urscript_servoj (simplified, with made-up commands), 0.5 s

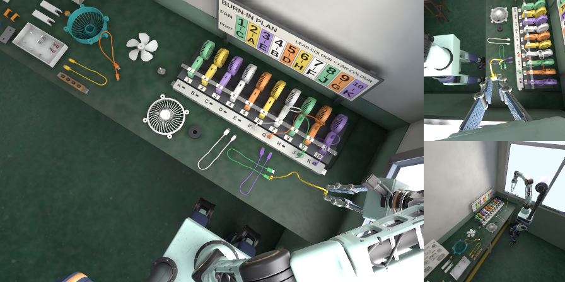R joints 13 14 -27 86 21 102 -142, 383 -150 440, -9 41 -91, 98 21 0, 15. Torso joints 373. Base. Camera 205 109 1232, 16 12 -98, 52 -85 -1
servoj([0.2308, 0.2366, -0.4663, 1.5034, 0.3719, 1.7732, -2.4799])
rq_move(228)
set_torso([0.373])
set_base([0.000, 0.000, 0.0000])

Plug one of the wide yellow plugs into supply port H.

servoj([0.1989, 0.1786, -0.4479, 1.5750, 0.3661, 1.7482, -2.4480])
rq_move(254)
